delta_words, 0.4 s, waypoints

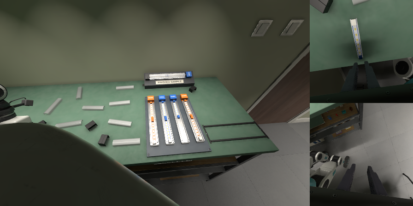R 441 346 -117, 0 100 0, 91 0 -43, 38. L -499 448 141, 3 90 -43, 100 0 8, 21. Base. Head 30 46. Camera 498, 0 72 70, 100 0 0

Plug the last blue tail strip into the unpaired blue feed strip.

R right 0 L down 28 near 2 tipaway 6 B500500500
